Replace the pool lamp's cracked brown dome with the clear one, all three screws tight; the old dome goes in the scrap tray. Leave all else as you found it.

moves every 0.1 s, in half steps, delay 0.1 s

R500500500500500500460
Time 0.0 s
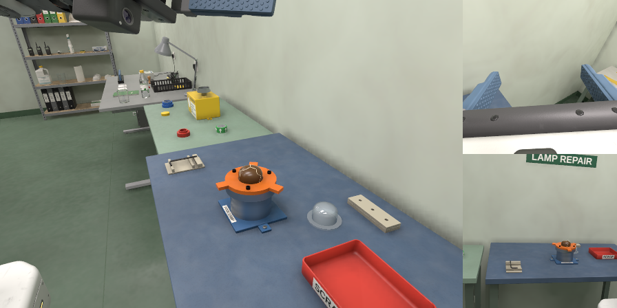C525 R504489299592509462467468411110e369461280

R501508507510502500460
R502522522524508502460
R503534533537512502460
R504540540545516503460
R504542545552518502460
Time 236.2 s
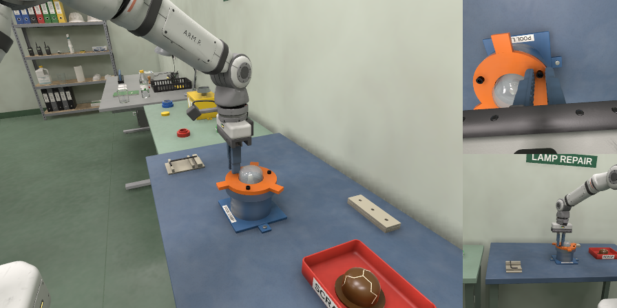C525 R499579398500600500448500586015e439479338

R497500500501372502500
R500500500502370499500
R502500499502370499500
R500498500500370500500
R500500500500372500500
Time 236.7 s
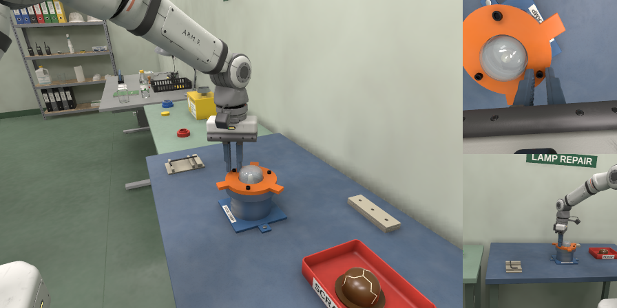C525 R499579398500600500400500490015e439479338

R500500500500372500500
R499500498503372500500
R500500500503370500500
R500500500502370499500
R500498500500372500500
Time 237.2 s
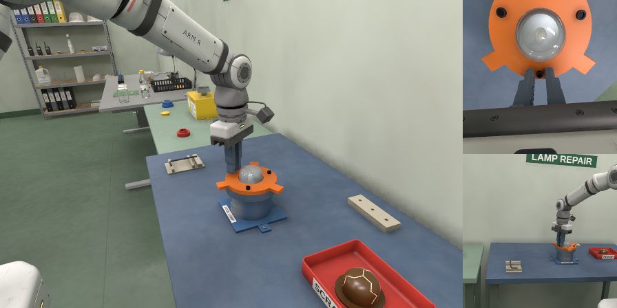C525 R499579398500600500465500406015e439479338

R500498500500372500500
R500500500501372502500
R500500500502398499500
R500500500502446499500
R500498500500482500500
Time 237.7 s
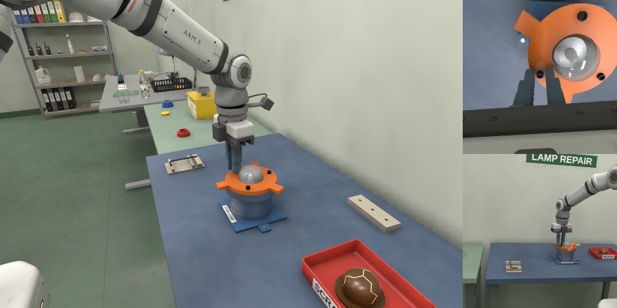C525 R499579398500600500552500415015e439479338

hold
R500500500
R499500498500502500485
hold
hold
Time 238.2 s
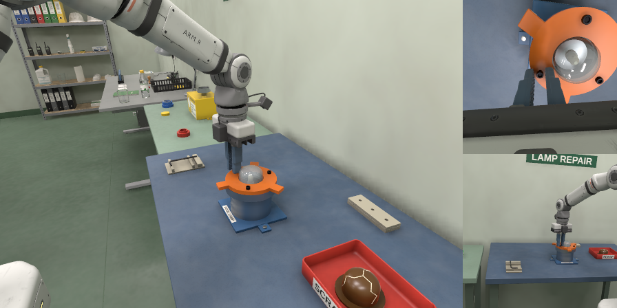C525 R499579398500600500553500415010e439479338

hold
R500500500500508500500
R500500500500550500500
R500500500500596500500
R500500500500622500500
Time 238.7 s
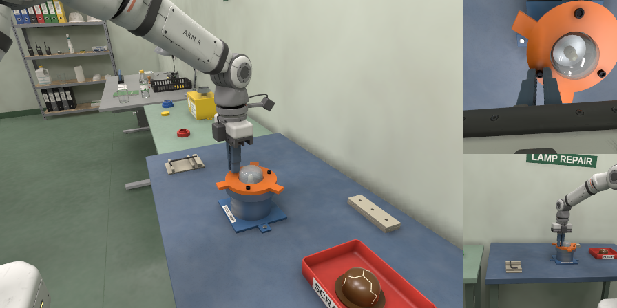C525 R499579398500600500523500403009e439479338

R500500500499628498500
R500500500497628500500
R500500500498628501500
R500500500498628501500
R500500500498630501500
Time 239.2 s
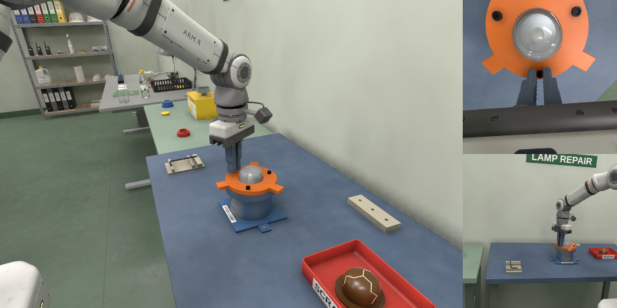C525 R499579398500600500423500436009e439479338

R500500500497630500500
R500500500499630498500
R500500500500628500500
R500500500500628500500
R500500500498628501500
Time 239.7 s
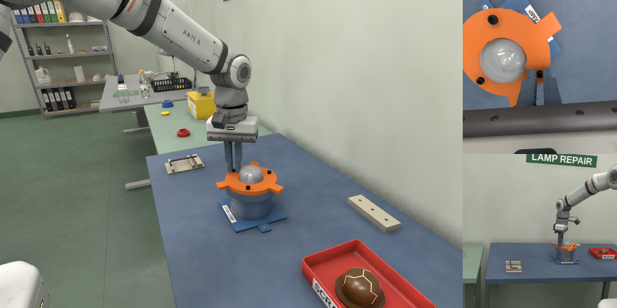C525 R499579398500600500409500542009e439479338

R500500500498630501500
R500500500500630500500
R500500500500630500500
R500500500500628500500
R500500500498628501500
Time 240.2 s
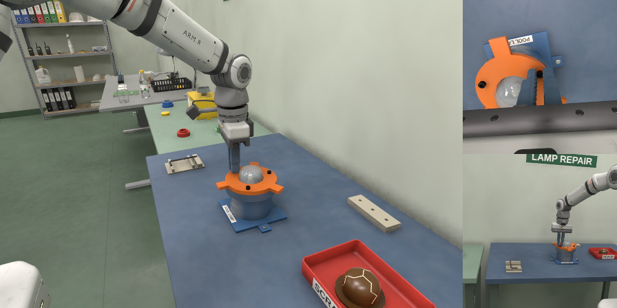C525 R499579398500600501498499600009e439479338

R498500501498628501500
R498500501497630500500
R498500501497630500500
R498500501500628500500
R498500501500628500500
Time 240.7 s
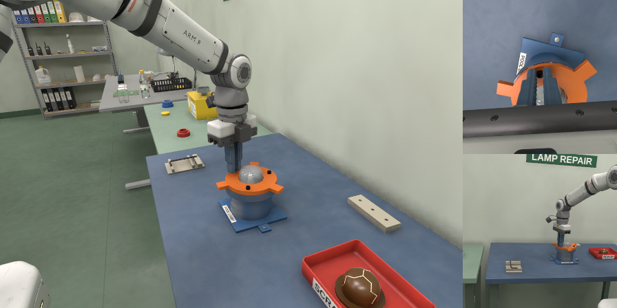C525 R499579398500600500589500545009e439479338

R498500501500630500500
R498500501500630500500
R500500500500620500500
R500500500500578500500
R500500500500534500500
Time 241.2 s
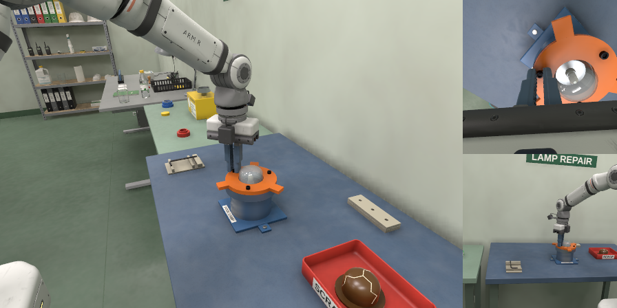C525 R499579398500600500586500449009e439479338

hold
hold
R500500500500498500510
R500500500500498500506
hold
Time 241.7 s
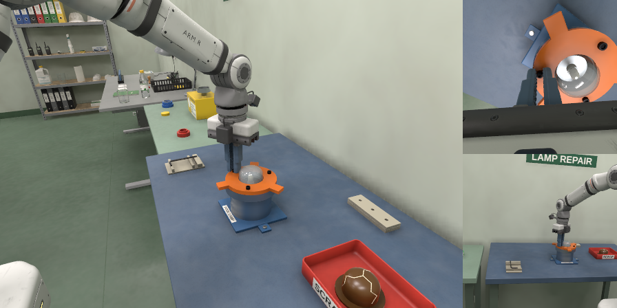C525 R499579398500600500585500447011e439479338

hold
R500498500500494500500
R500498500500456500500
R500500500500414500500
R500500500500390500500
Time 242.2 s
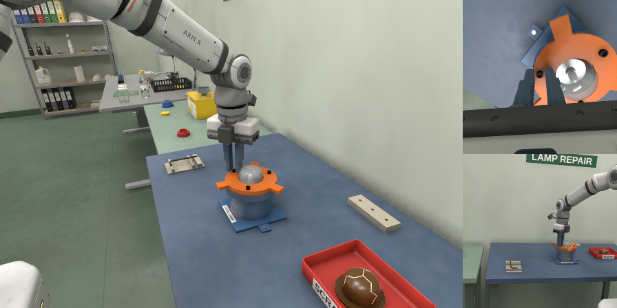C525 R499579398500600500596500473015e439479338

R500500500500386500500
R500498500503384500500
R497500500501384502500
R499500498500386500500
R500500500500386500500
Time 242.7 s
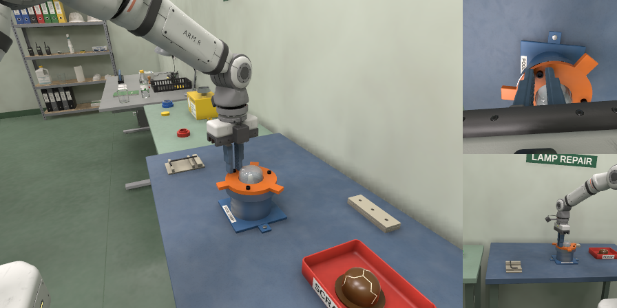C525 R499579398500600500575500567015e439479338

R500498500503384500500
R500498500501392502500
R500500500500430500500
R500500500500470500500
hold
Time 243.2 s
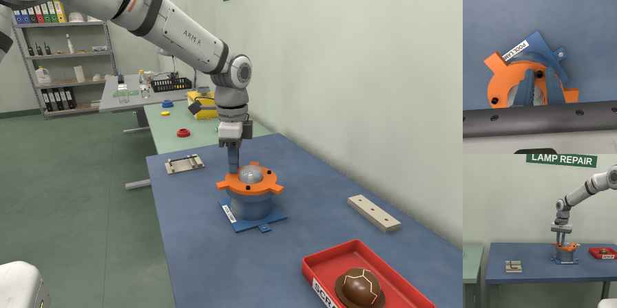C525 R499579398500600500512500599015e439479338

hold
R500500500
R500500500500500500485
hold
hold
hold
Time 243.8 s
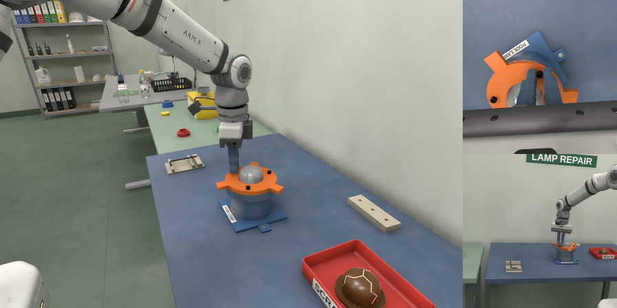C525 R499579398500600500512500599009e439479338

hold
hold
R500500500500524500500
R500500500500568500500
R500500500499602498500
R500500500497614500500
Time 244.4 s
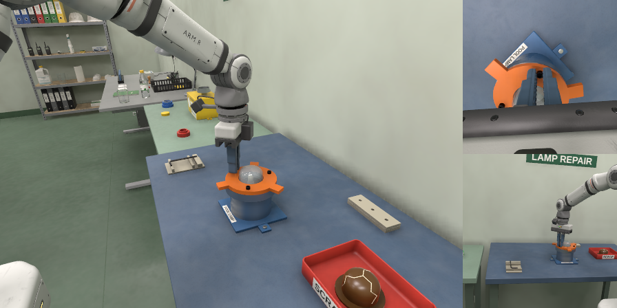C525 R499579398500600501549500587009e439479338

R500500500498614501500
R500500500498614501500
R500500500500616500500
R500500500499616498500
R500500500499616498500
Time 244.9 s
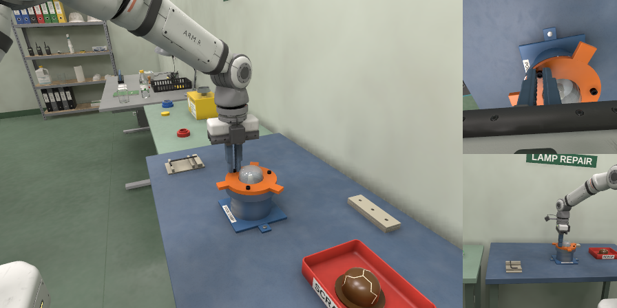C525 R499579398500600500600500506008e439479338

R500500500498616501500
R500500500500592500500
R500500500500550500500
R500500500500516500500
hold
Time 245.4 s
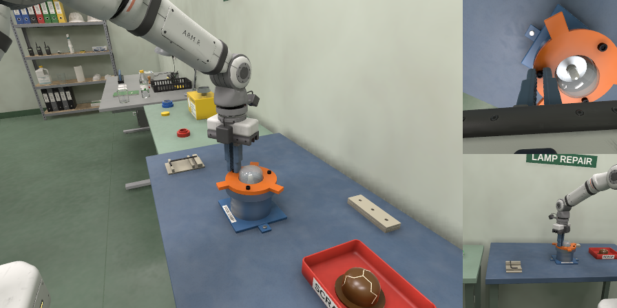C525 R499579398500600500585500447009e439479338

hold
R500500500500500500510
R500500500500500500508
hold
hold
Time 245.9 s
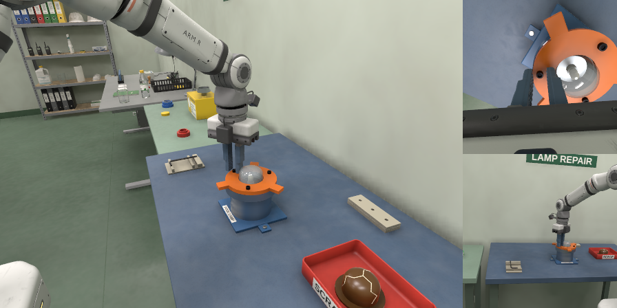C525 R499579398500600500585500447017e439479338

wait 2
R498484501500492500500
R498454501500476500500
R484446518500448500500
R459464548500416500500
R437496575500398500500
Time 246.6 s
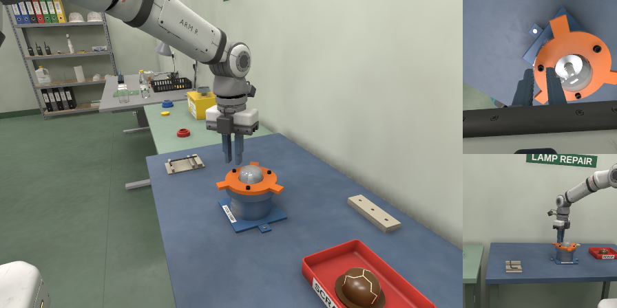C525 R497572400500600500595500469017e436478338

R428514587501394502500
R424520588501396502500
R423524590501396502500
R423524590503396500500
R425526589501396502500
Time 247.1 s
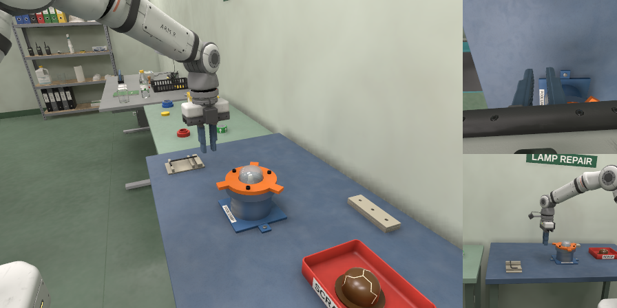C525 R478575422500600500582500557017e430483350

R425524589500396500500
R423526590500396500500
R427524588503398500500
R430522583501404502500
R438520574501416502500
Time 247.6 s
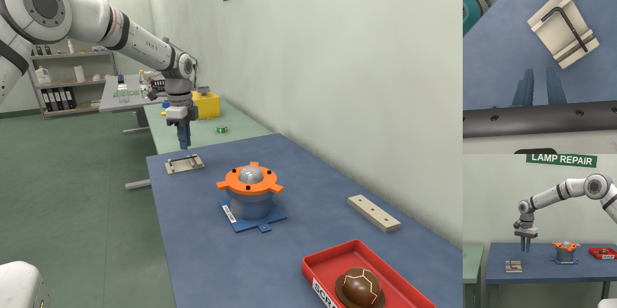C525 R459582444500600500506500600017e424493364

R452516558501434502500
R470510536503456500500
R487504515
R495500504500494500500
R500498500
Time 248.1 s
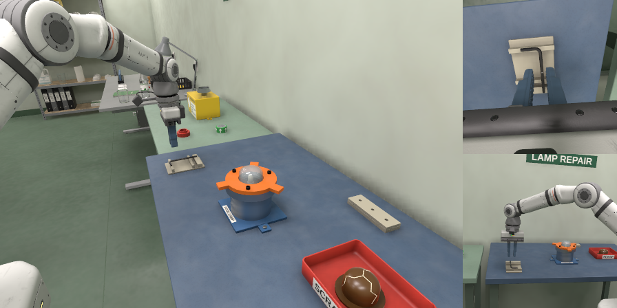C525 R450585455500600500465500594017e421498370

hold
R500504500500502500506
R500526500
R498550501
R498564501
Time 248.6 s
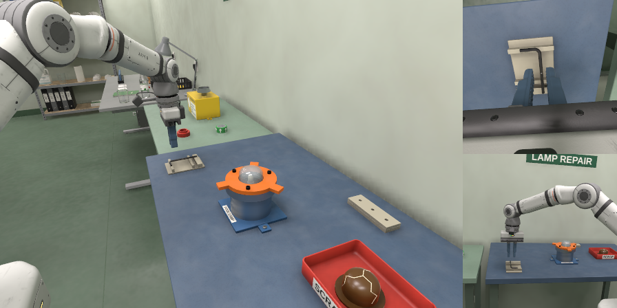C525 R450588455500600500465500594023e421500371

R498562501
R500546500
R500530500
R500516500
R500510500
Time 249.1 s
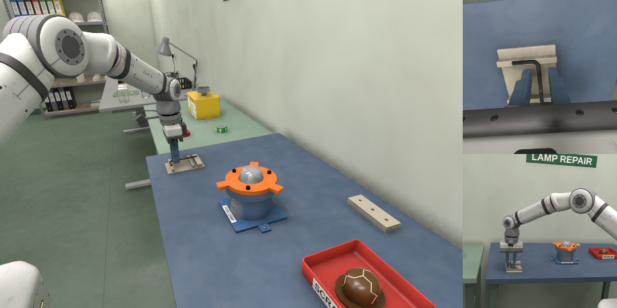C525 R450600455500600500465500594023e422504374

hold
hold
hold
R500500500500502500497
R500500500500502500496
hold
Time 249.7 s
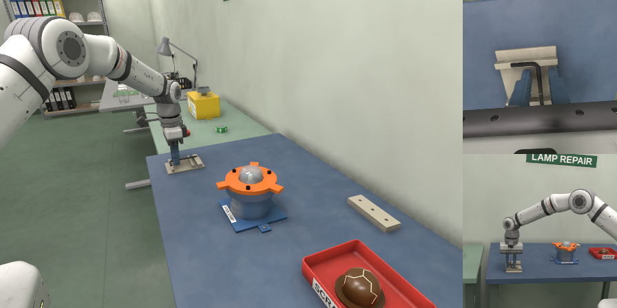C525 R450601455500600500466500594019e422505374

R499500498500500500497
hold
R500500500500500500497
hold
R500500500500500500497
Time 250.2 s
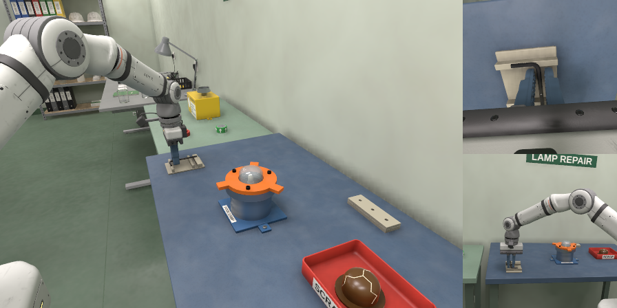C525 R450601455500600500466500594013e422505374

hold
R500498500500500500497
hold
hold
hold
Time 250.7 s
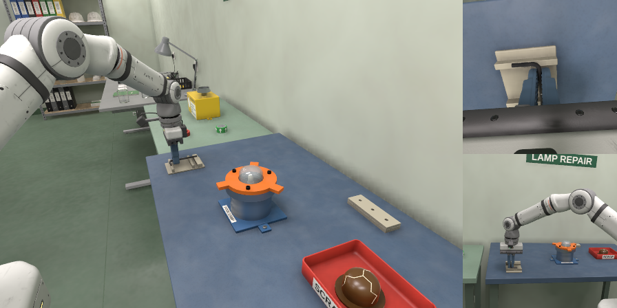C525 R450601455500600500466500594005e422505374

hold
R499478498500498500508
R502456496500492500500
R524442482500470500500
R549446462500450500500
R576462441501438502500
R588474431501436502500
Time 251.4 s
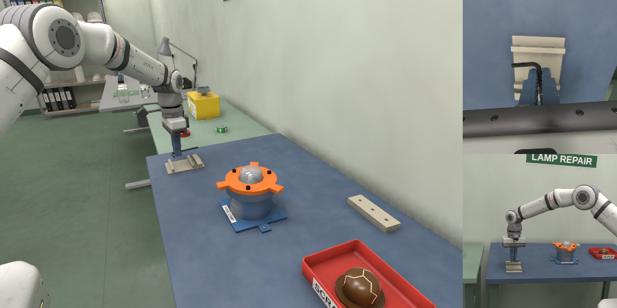C525 R456590450500600500444500583006e425497368

R595482426500434500500
R595484426500434500500
R595484426500434500500
R595484426500436500500
R588492424500446497500
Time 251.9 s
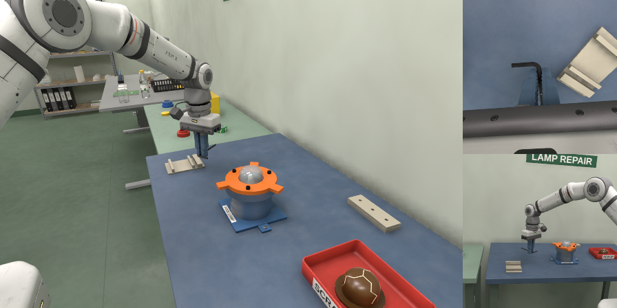C525 R480586432499600500408499540006e436492357

R579500423500460497500
R565506434500478500500
R552508449
R538508470
R532502485
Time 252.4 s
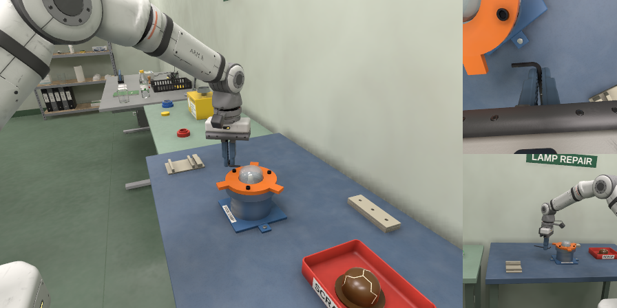C525 R498587416499600500401499517006e443490350

R528500493
R526498495
R518494496
R507490499
R501486502
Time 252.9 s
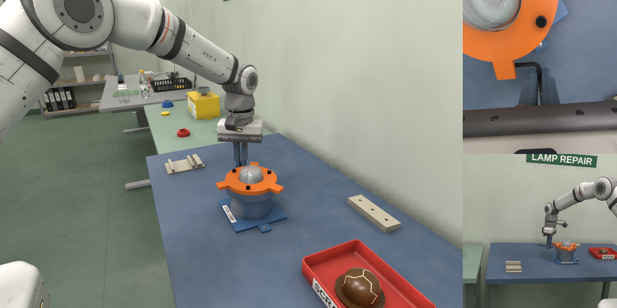C525 R504586414499600500401499517006e446492350

R500482500
R503480500
R504480499
R509482498
R510482497
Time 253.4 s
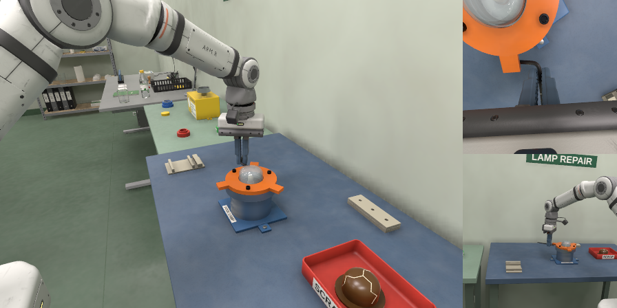C525 R504582414500600500401500517005e445491349

R513484497
R513486497
R513490497
R512494499
R512496499
